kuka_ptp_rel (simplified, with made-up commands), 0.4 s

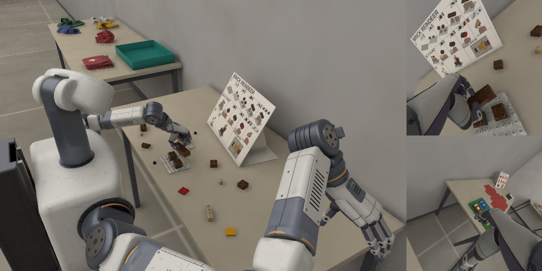R joints 134 65 -109 103 -106 111 -90, 498 -438 328, 0 0 -100, 42 -91 0, 96, tips 15 -12 123, 21 106 124, 4 106 125, -13 107 122, -28 104 102. L joints 9 71 -8 124 51 -73 41, 481 377 70, 0 1 -100, -100 -9 0, 8, tips 18 -30 107, 18 -61 109, 7 -45 63, -10 -43 56, -22 -42 51. Torso joints 596. Base. Camera 25 -700 853, 39 75 -53, 88 -48 -2

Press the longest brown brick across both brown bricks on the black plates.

L: PTP_REL {A1 -18.61, A2 -0.52, A3 16.69, A4 3.12, A5 3.24, A6 4.35, A7 -8.07}
L: GRIP(0.0)
